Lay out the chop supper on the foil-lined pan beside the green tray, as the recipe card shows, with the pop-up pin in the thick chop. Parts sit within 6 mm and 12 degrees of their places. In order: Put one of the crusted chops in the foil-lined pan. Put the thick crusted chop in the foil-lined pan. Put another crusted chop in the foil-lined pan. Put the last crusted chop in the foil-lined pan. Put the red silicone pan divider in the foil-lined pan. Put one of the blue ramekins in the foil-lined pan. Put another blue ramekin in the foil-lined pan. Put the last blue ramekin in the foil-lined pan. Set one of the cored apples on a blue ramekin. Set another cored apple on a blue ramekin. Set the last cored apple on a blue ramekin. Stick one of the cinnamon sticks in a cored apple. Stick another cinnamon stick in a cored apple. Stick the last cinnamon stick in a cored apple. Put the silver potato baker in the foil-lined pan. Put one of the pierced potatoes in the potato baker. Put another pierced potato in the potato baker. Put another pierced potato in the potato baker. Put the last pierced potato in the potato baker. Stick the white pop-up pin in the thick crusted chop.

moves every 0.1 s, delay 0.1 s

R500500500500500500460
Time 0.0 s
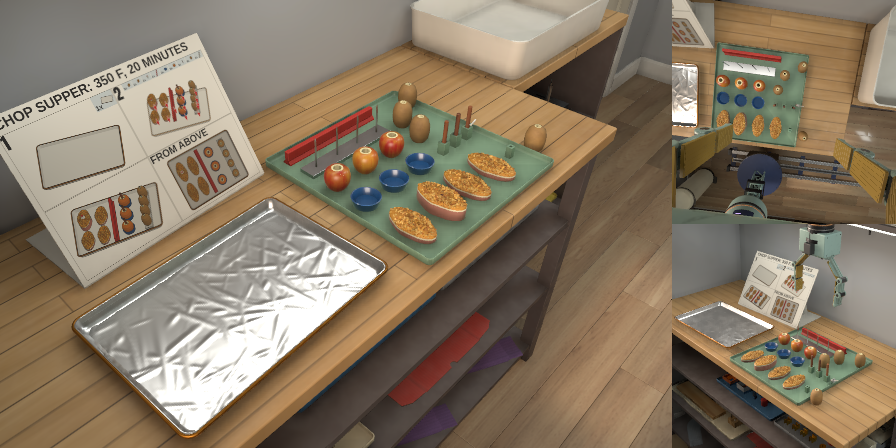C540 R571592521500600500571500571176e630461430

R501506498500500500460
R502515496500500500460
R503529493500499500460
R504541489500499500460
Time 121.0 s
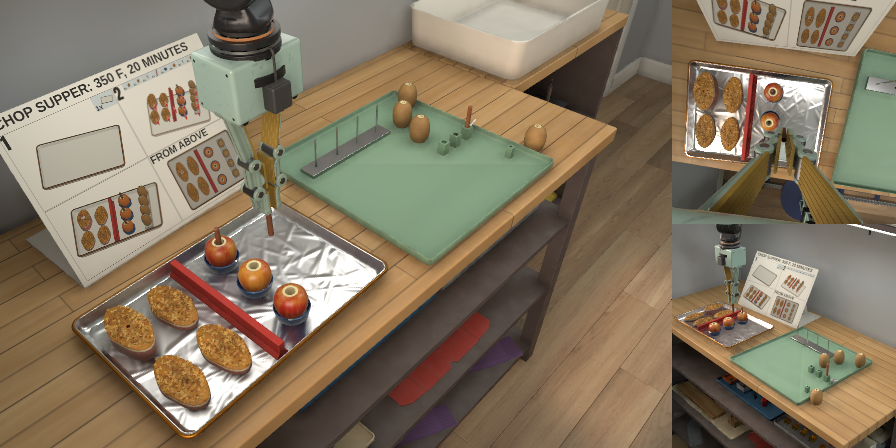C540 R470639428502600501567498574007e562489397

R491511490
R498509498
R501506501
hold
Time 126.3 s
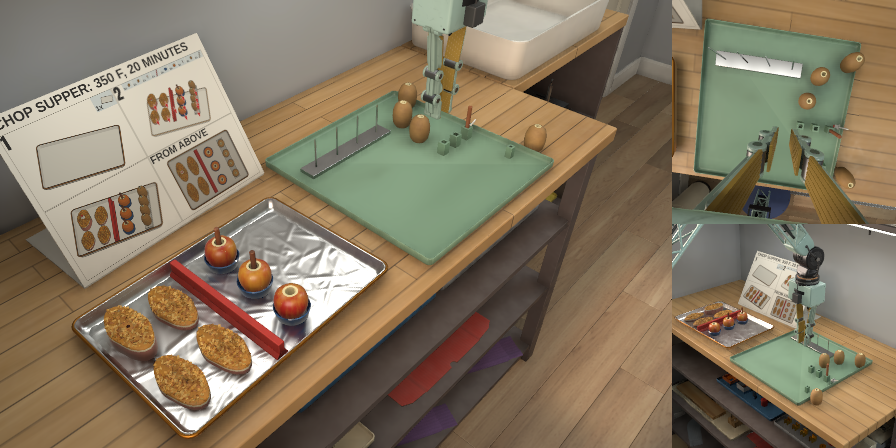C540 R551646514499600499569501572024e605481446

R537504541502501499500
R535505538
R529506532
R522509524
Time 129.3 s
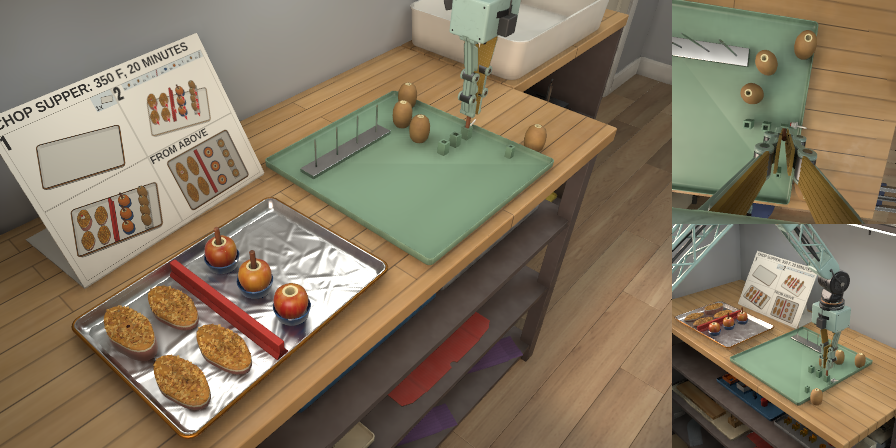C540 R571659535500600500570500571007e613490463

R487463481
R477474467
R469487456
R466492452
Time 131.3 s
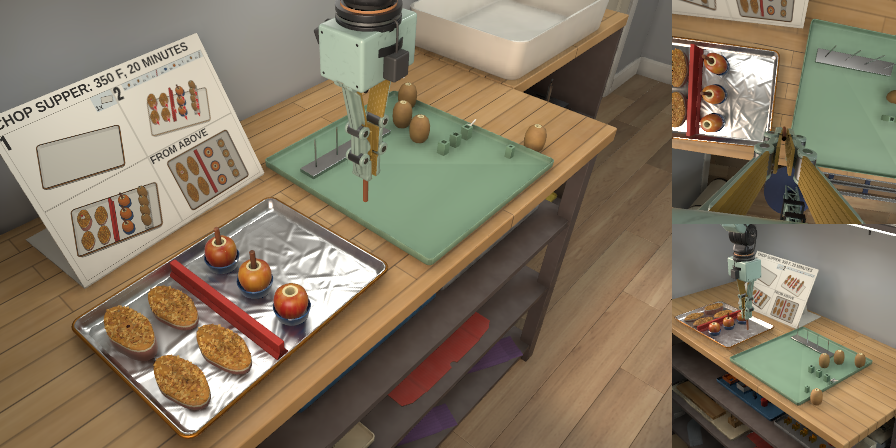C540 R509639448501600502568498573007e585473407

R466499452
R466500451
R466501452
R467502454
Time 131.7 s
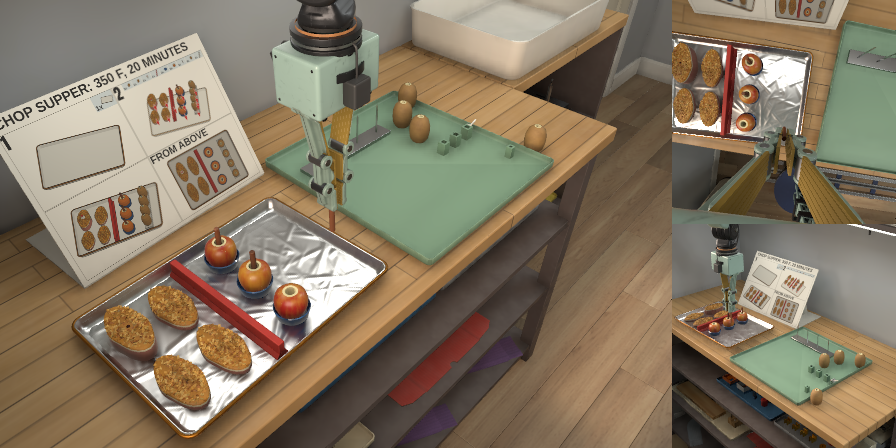C540 R495638428501600501567498574007e577476397

R470503459
R476505465
R483508477499499502500
R492511489
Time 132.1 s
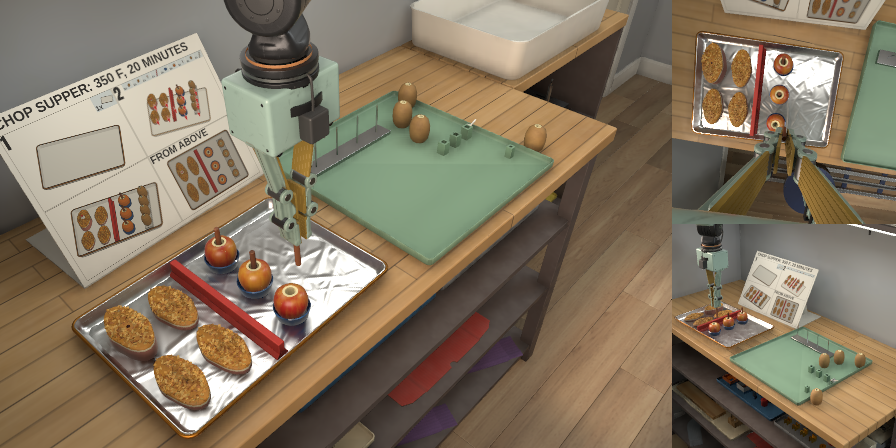C540 R483639411502600501567498574007e570479387

R498510498
hold
R500501501499500500500
hold
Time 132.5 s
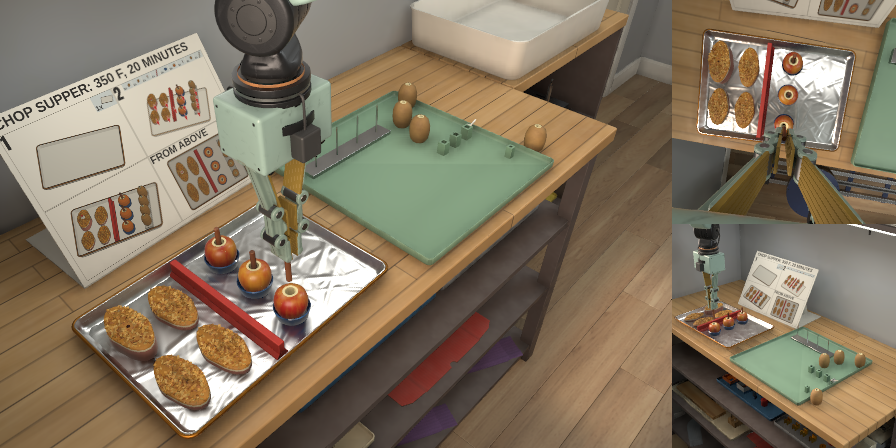C540 R481643408500600501567500574007e568481387

hold
hold
hold
R500507500
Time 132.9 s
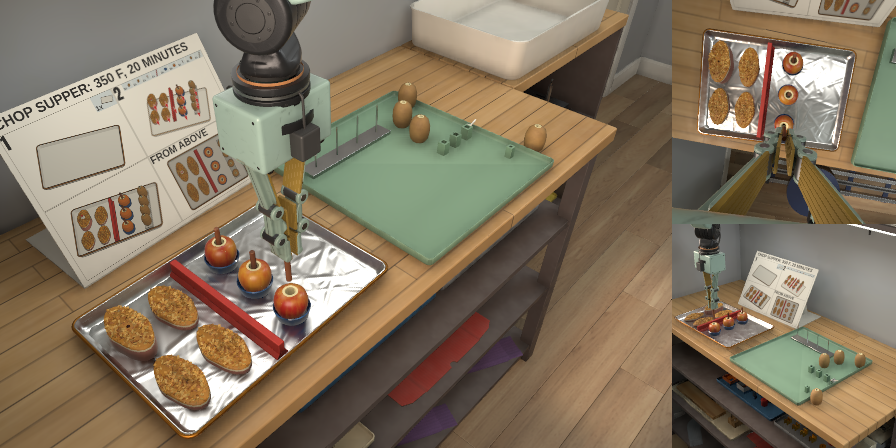C540 R481643408500600500567500574007e567481387

R501514500
R500518500
R500516500500500501500
R500516500
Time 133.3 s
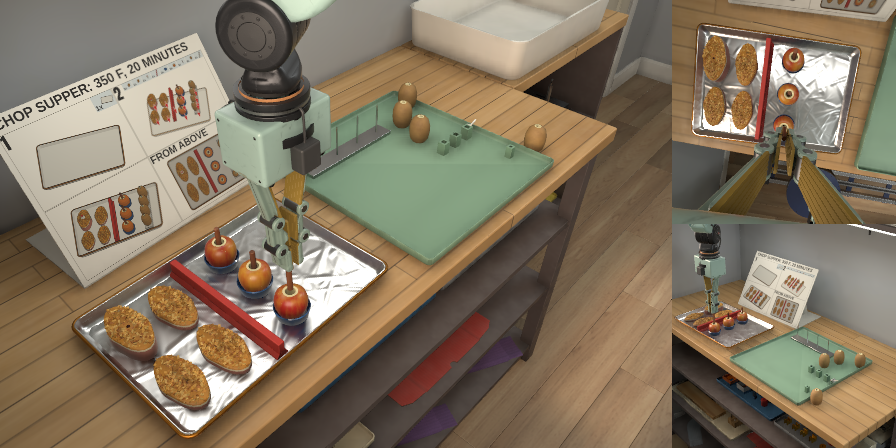C540 R481648408501600500567500574007e565483388

R500519500
R500521500
R500521500
R500517500
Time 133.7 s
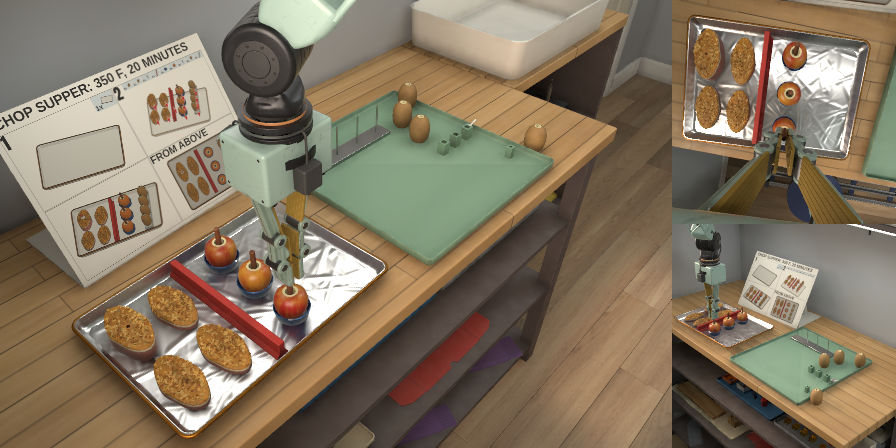C540 R481656408500600500567500574007e562487388

R500512500
R500506500
hold
hold
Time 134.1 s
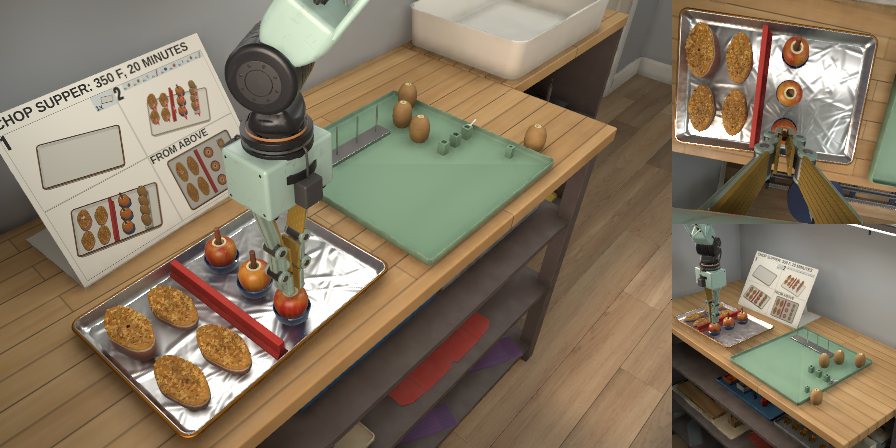C540 R481660408500600500567500574007e559490389

R501500500500500500540
R500500500500500499540
R500500500500500499540
R499500500500500500536
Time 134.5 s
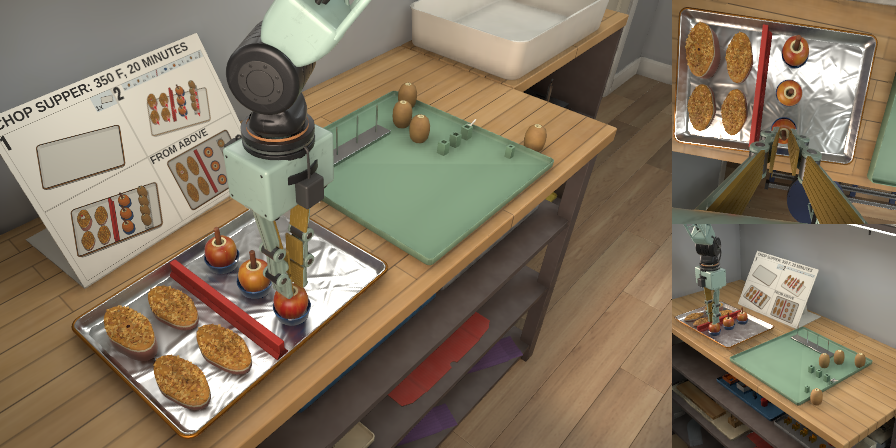C540 R481660408500600500567500574025e559489389

hold
hold
hold
hold
R500496500
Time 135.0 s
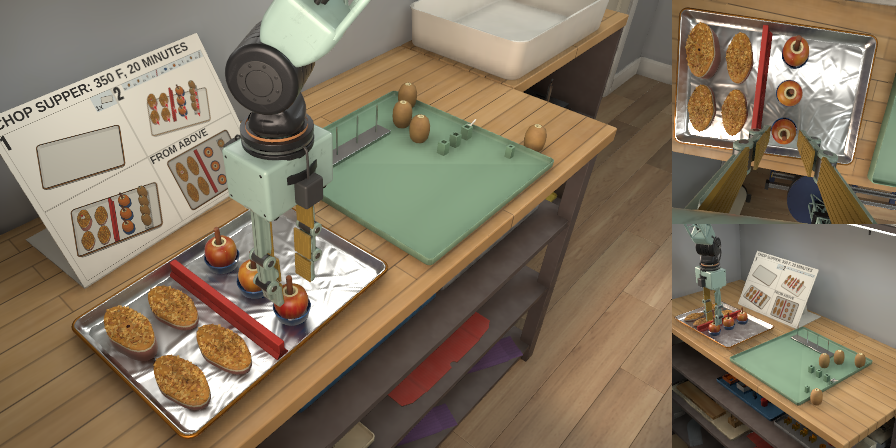C540 R481660408500600500567500574054e559490389

R500487500
R502478506500497500500
R504474517500492500500
R506478531500487499500
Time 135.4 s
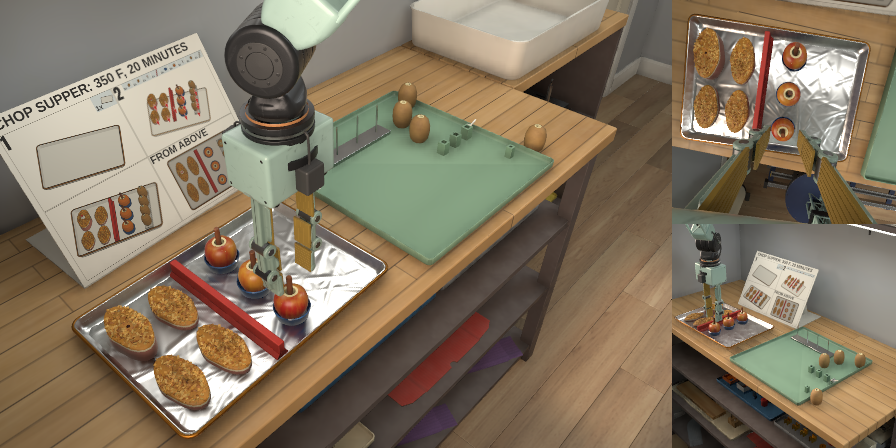C540 R481654409499600500564500576054e562487389

R509485543500483499500
R509493549500482499500
R510496551500481500500
R510498550500481500500
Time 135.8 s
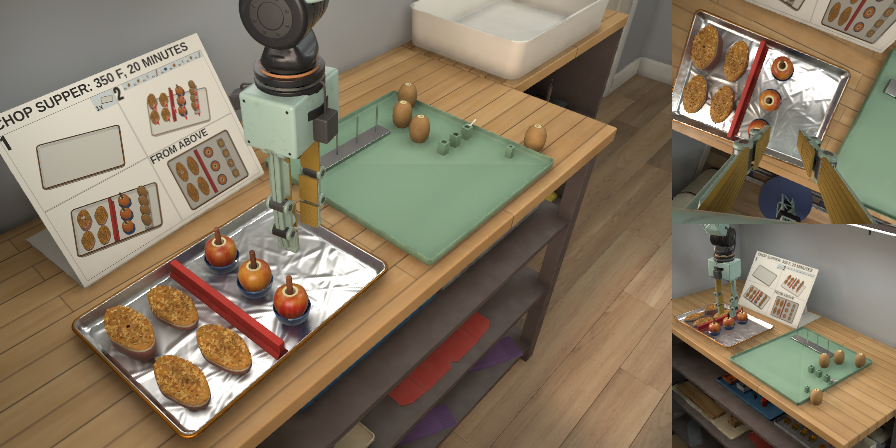C540 R485648427500600500544500590054e567484397

R511499550501482500500
R510500551501482500500
R510499551501482500500
R510499551501481500500
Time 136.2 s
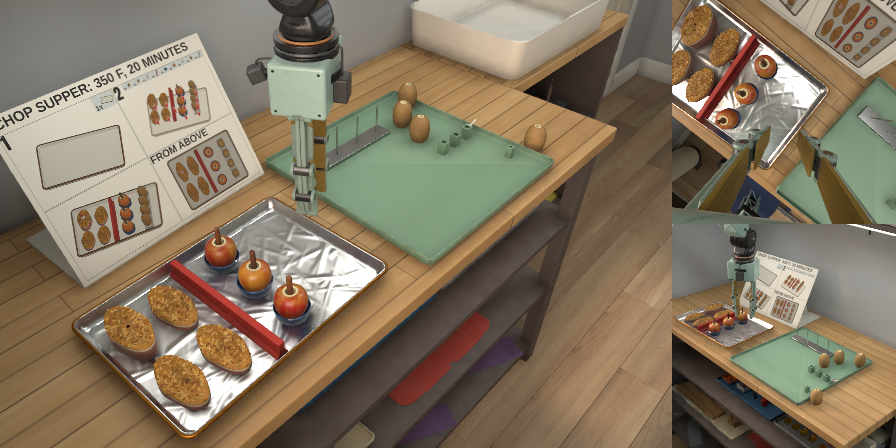C540 R489648448499600499519501598054e570486409

R510500551502481500500
R511500550502482500500
R510500550502482500500
R510500551501482500500
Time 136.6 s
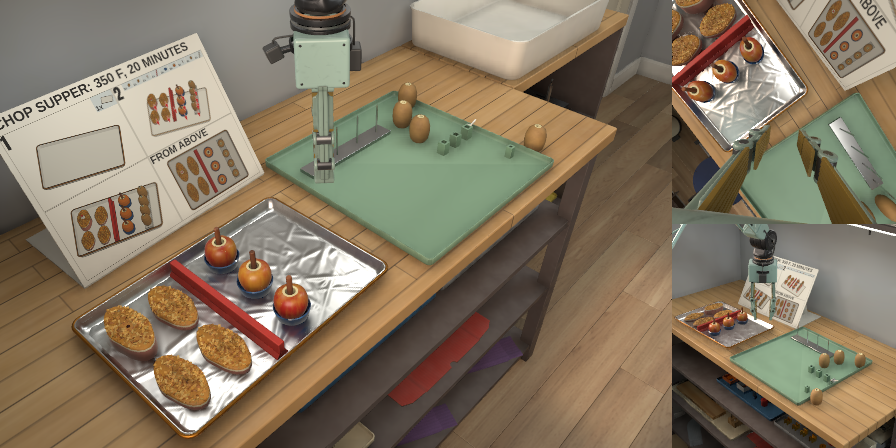C540 R494648469500600499492501600054e573489421

R510499550501481500500
R510499551502481500500
R511500550502482500500
R510500551502482500500
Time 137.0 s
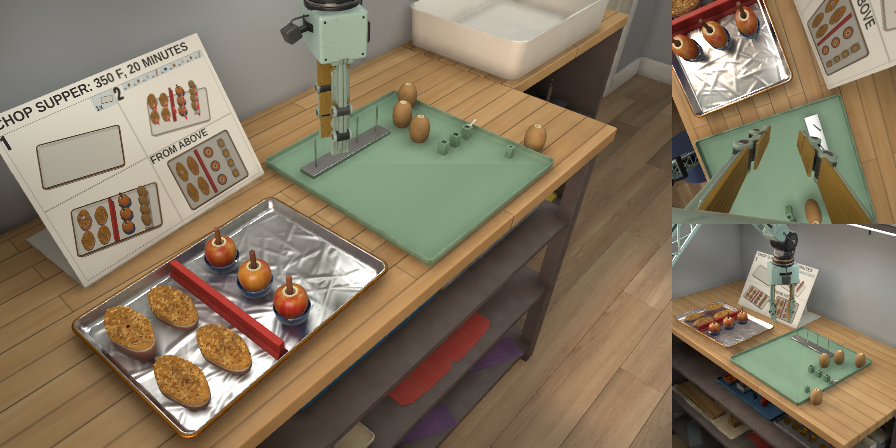C540 R498647489500600499465501594054e575494432

R510501551501482500500
R510502549501482500500
R510504547502483501500
R508505540502485501500
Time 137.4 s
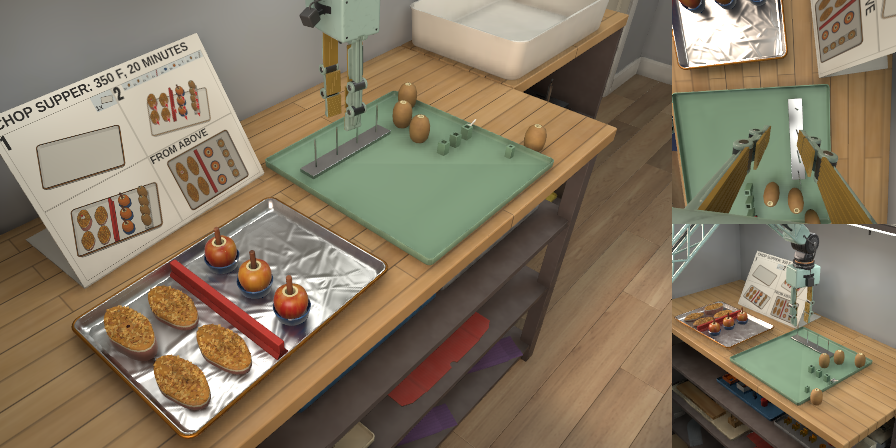C540 R502648510500600498441502581054e578500444

R506508532502488500500
R504511521502492500500
R502512509502496500500
R500508502
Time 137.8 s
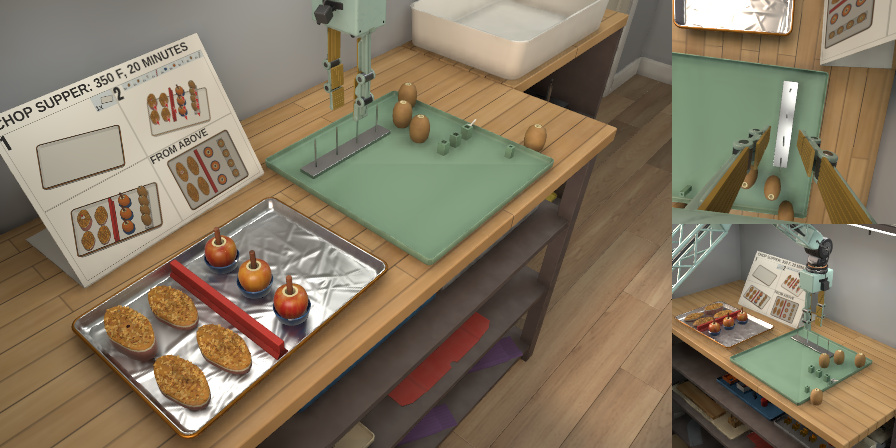C540 R505651522500600499429501571054e579506452

R499504499
hold
R500500499
hold
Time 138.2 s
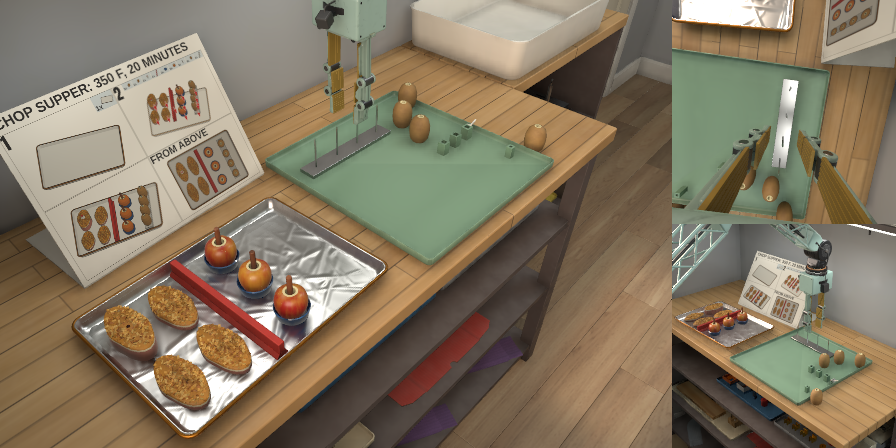C540 R505653522500600500429500571054e578507453

hold
hold
R499509500
R499519500
R498531500
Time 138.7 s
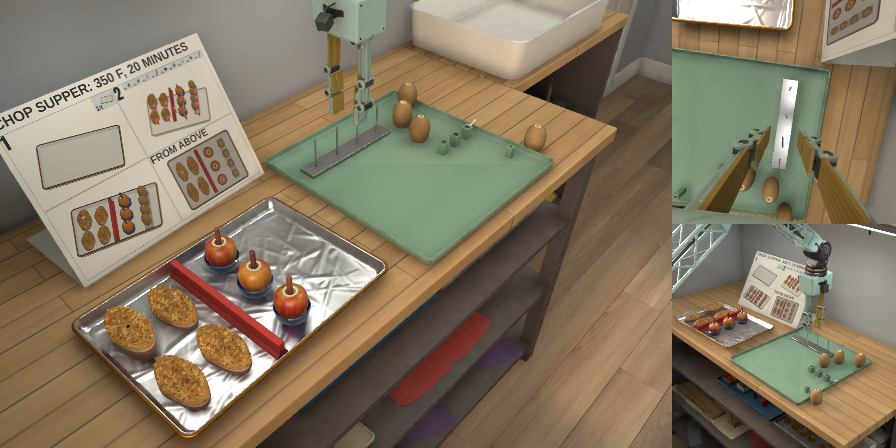C540 R505655522500600500429500571054e578507453

R499536500
R499535500500500501500
R500530500
R500521500
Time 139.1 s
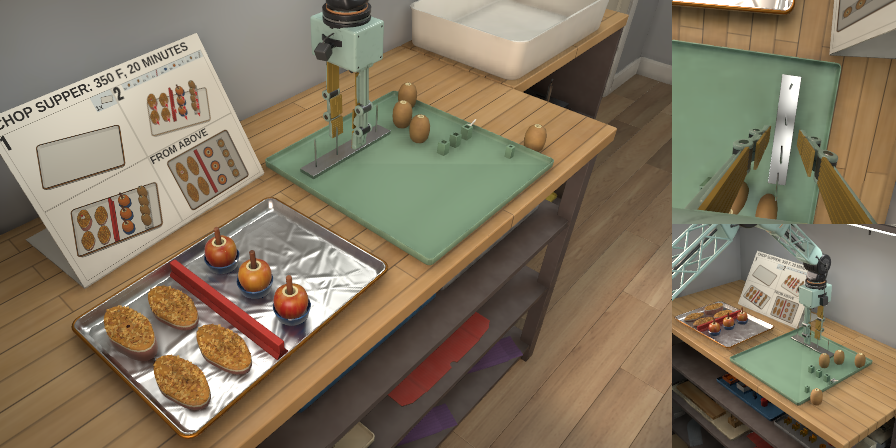C540 R504669522500600499429501571054e574515456

R500514500
R500507500
hold
hold
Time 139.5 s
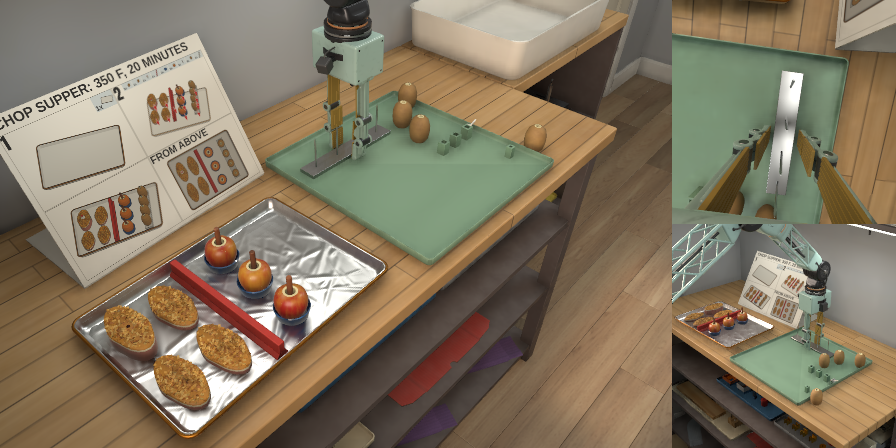C540 R504674522500600500429500571054e573518458

hold
R500500500500500500478
hold
hold
hold
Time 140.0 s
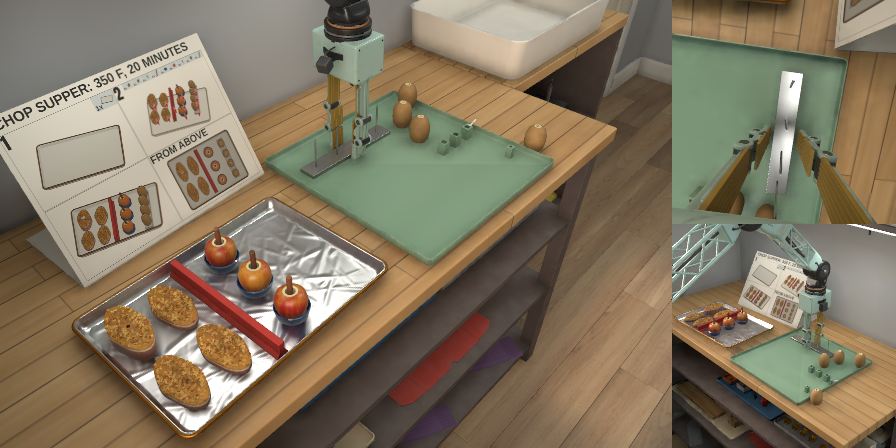C540 R504674522500600500429500571047e573518457

hold
hold
R500499500
R500492498500502500492
R499485495500504500500
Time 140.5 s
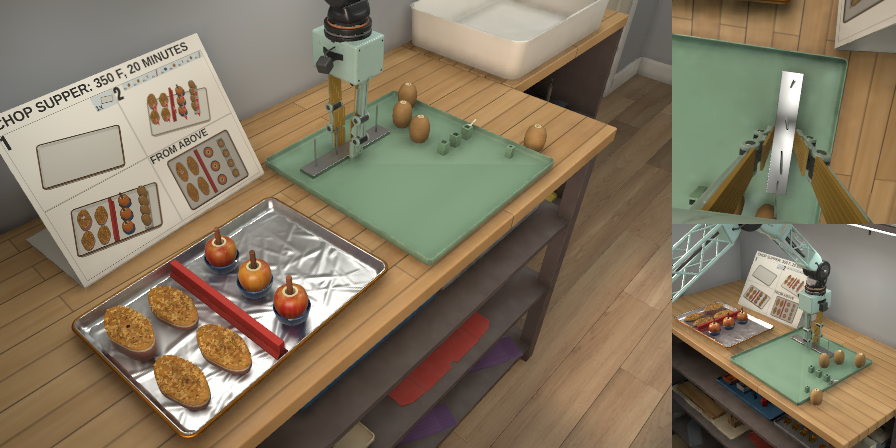C540 R504674522500600500429500571039e573518457

R496481485500509500500
R493483475500515499500
R491486467500518499500
R490488464500519499500
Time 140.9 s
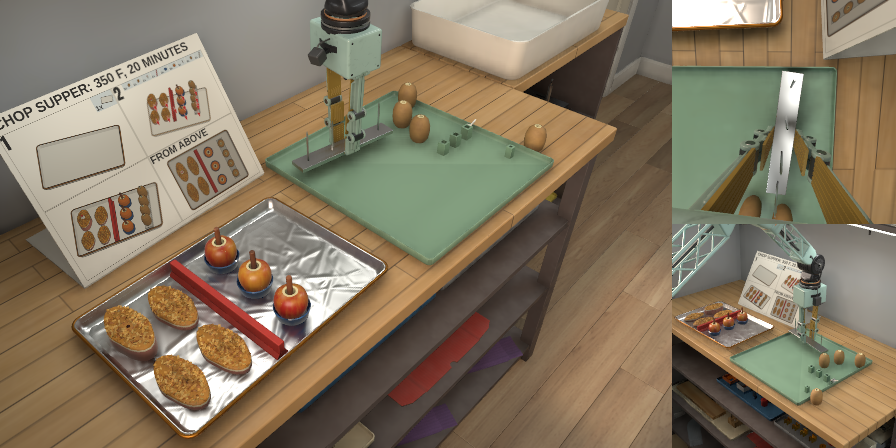C540 R502667515499600501442499581039e573512453

R489492463499519500500
R490493462498519500500
R490493462498519500500
R490494462499520500500
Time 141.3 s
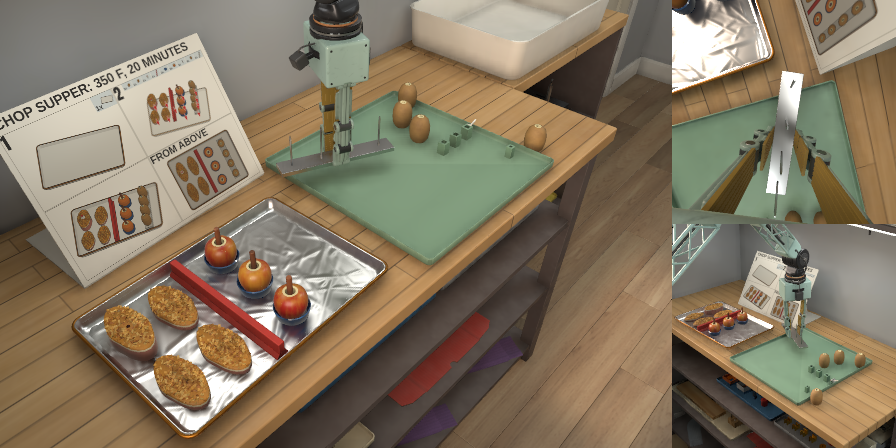C540 R498664499499600501467499594039e571506443

R490494461499520499500
R489495462499519500500
R489495462499519500500
R490495462499519500500
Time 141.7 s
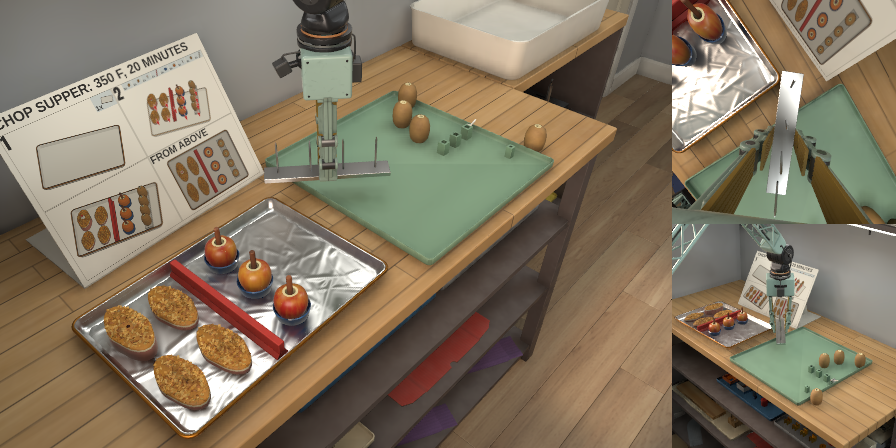C540 R493662483499600501495499600039e569501434

R490497462499519500500
R489496462499519500500
R490496462499519500500
R490496461499519500500
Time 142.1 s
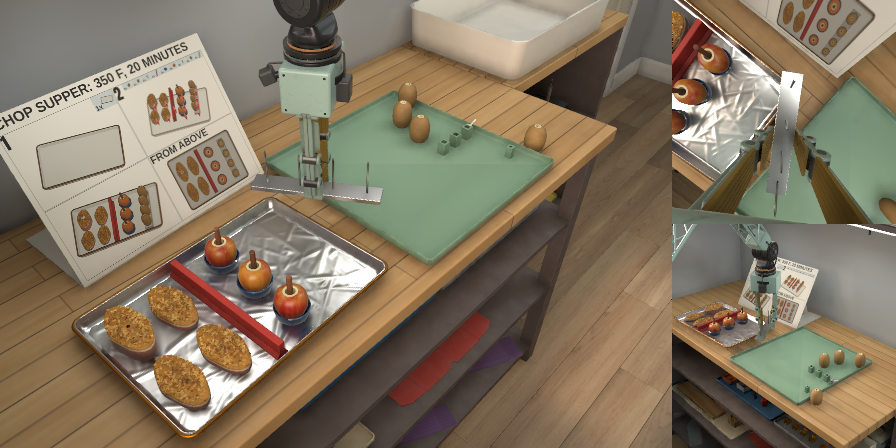C540 R489660468500600501523499597039e566497424

R489497461498519500500
R490498462498519500500
R490499463499519500500
R491500465499518500500
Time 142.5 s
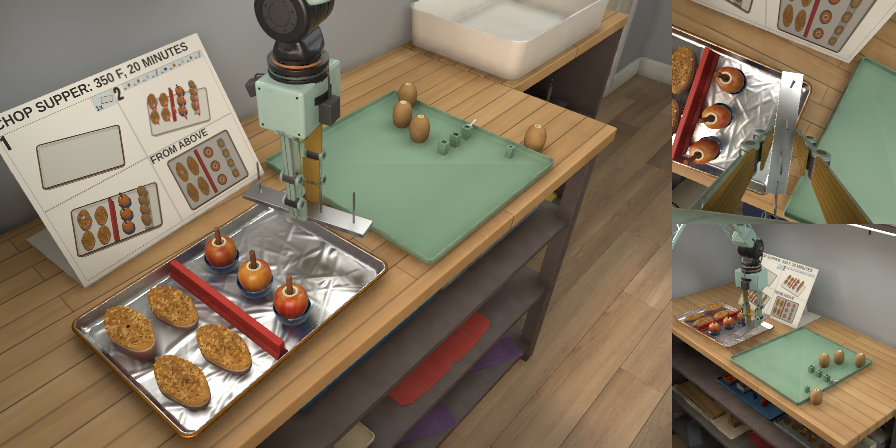C540 R485660452500600501550499587039e564495415

R492502470499515500500
R494505478499511500500
R497508488499506500500
R499510496
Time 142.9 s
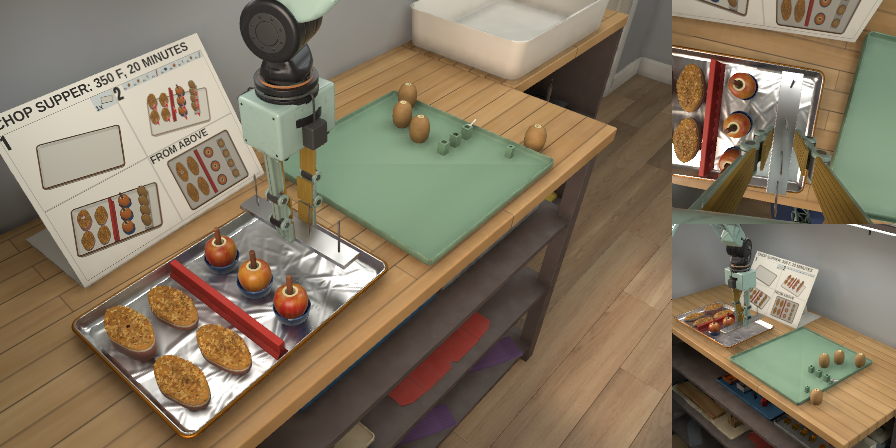C540 R482661441500600501566499575039e561494408

R499507499499501500500
R500502500
hold
hold
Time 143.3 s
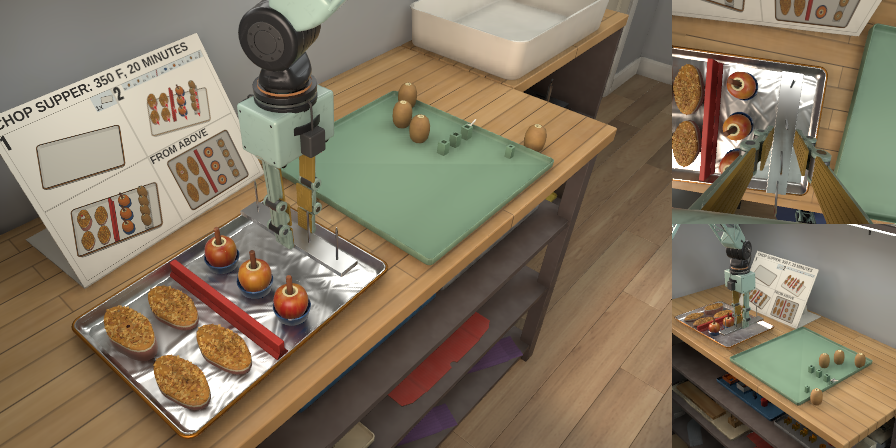C540 R481663440500600500567500574039e559496408

R500508500
R500516500
R499523500
R500521500500500501500
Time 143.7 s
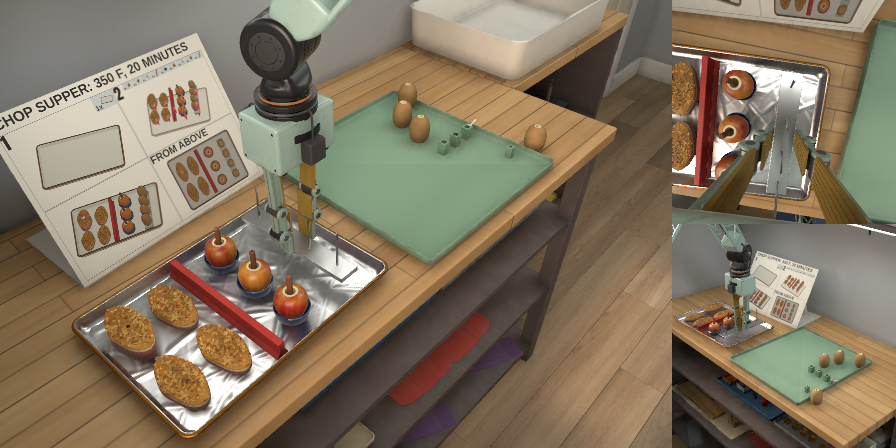C540 R481668440501600500567499574039e558498409

R500516500
R501512500
R500505500
hold
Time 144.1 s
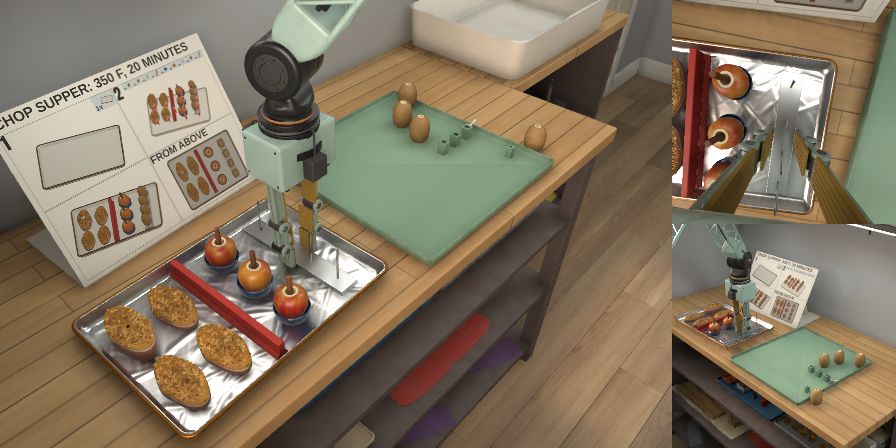C540 R482674440500600500567500574039e555502410

hold
hold
R500501500500500500518
hold
hold
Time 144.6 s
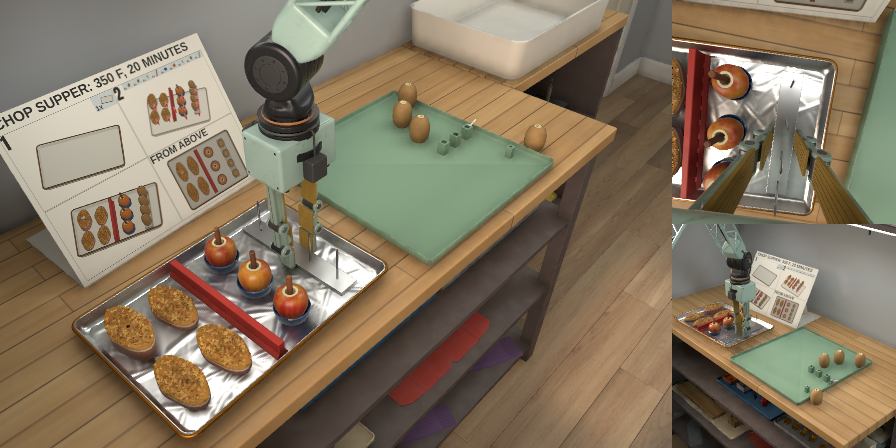C540 R481675440500600500567500574046e555502410

hold
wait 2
R500494500
R500485500
R501471501
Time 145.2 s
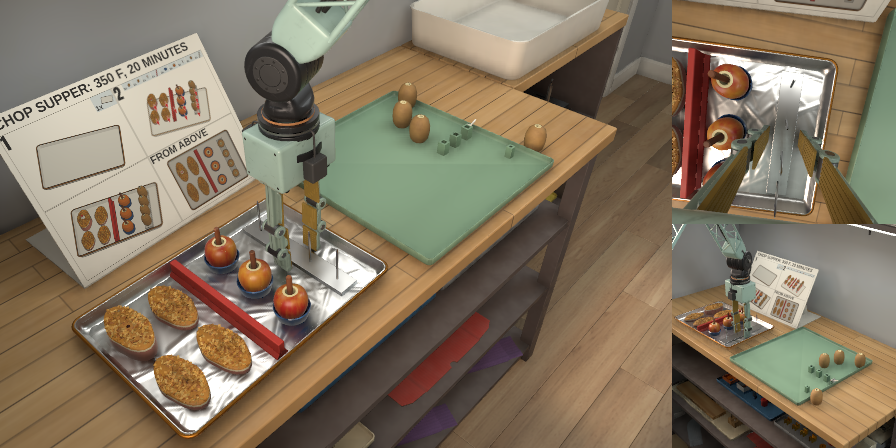C540 R481674440500600500567500574057e555502410

R502459503
R508455512
R517459525
R525471538499501499500
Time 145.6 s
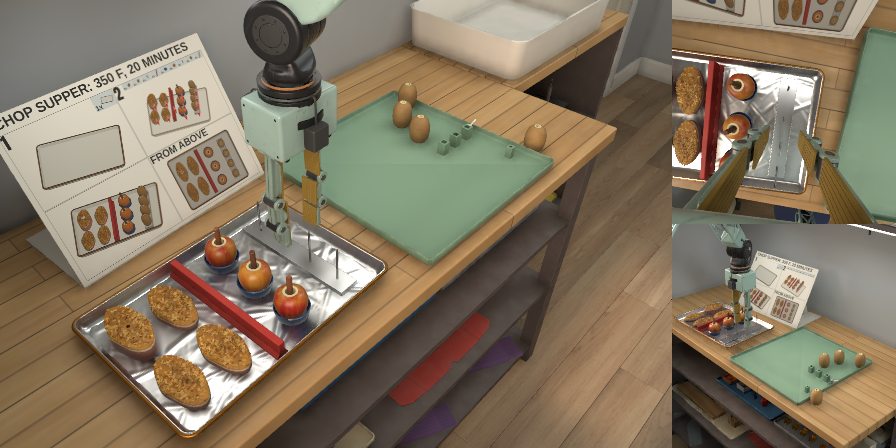C540 R483659442499600501567500574057e562493408

R530482545
R531490548
R532496549500501499500
R533499549
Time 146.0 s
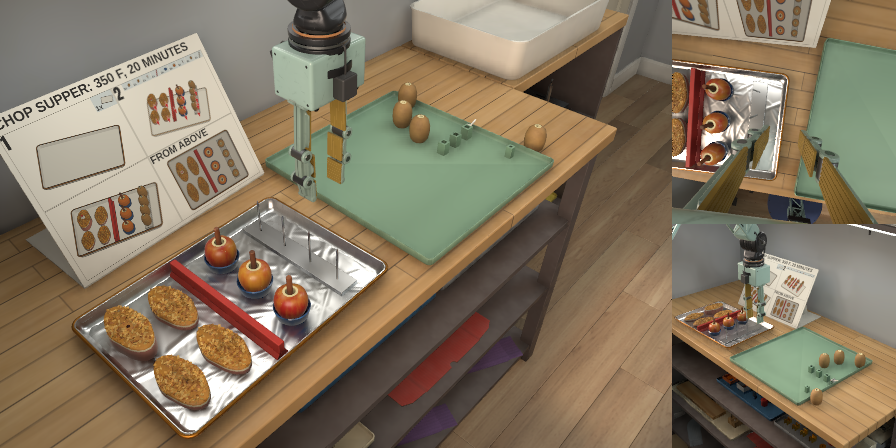C540 R494650459499600500567501574057e573487417

R533501549501501499500
R533501549
R533501548
R533501548501501499500
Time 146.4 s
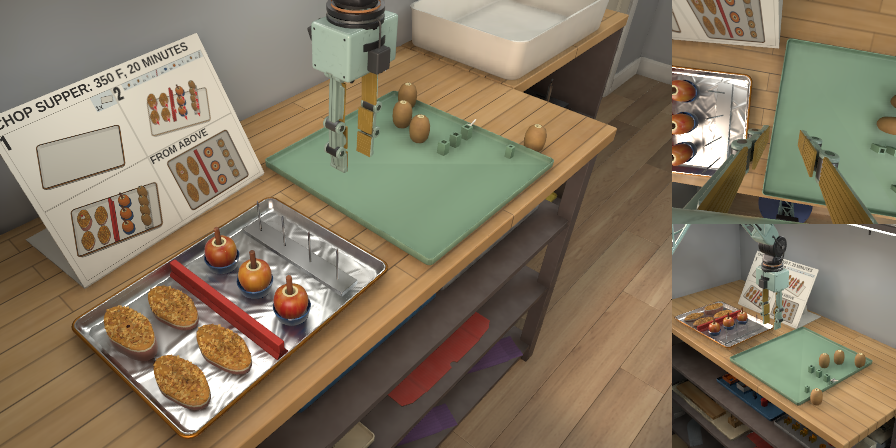C540 R508650479499600499568501573057e580487429

R532501548
R532501549
R532502549502501499500
R532502549
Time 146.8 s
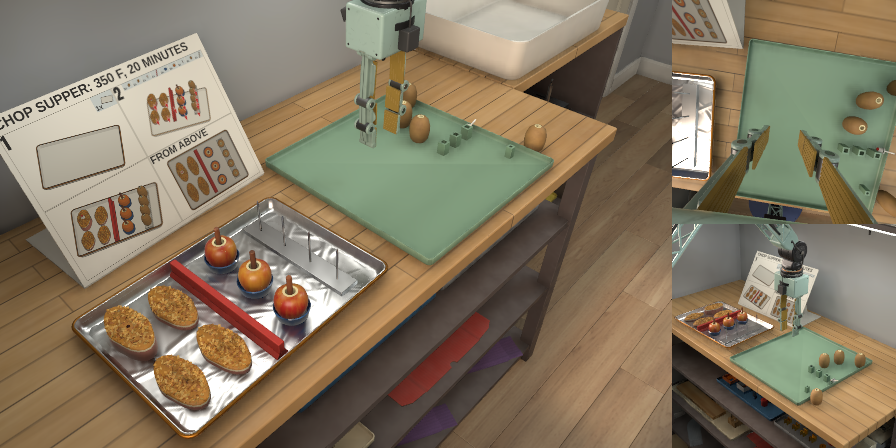C540 R521650499499600499569502573057e588488440

R532502548
R531503548501501499500
R531504546
R527507541
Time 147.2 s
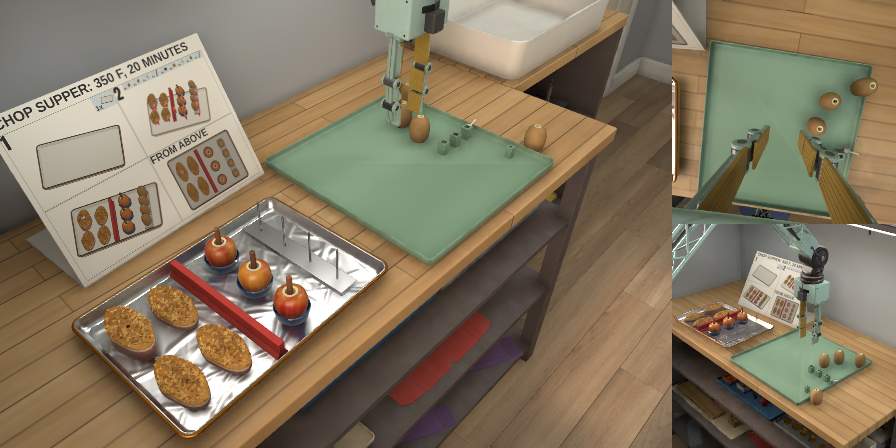C540 R535651519499600499570501572057e595491451

R522509533
R514511522
R507512510
R501510501
